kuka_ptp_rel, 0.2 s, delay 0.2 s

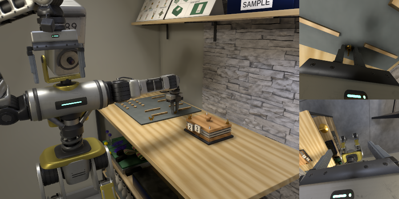R joints 157 13 -115 75 -27 105 -125, 337 -52 452, 0 0 -100, 0 -100 0, 110. L joints 101 98 93 48 -98 -79 44, -225 695 27, 1 0 -100, -14 99 0, 26. Torso joints 408. Base. Camera 1023 -130 571, -85 44 -29, 47 88 -4

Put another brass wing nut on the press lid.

L: PTP_REL {A1 0.02, A2 -0.04, A3 0.00, A4 0.10, A5 0.00, A6 0.02, A7 -0.04}
L: GRIP(0.3)
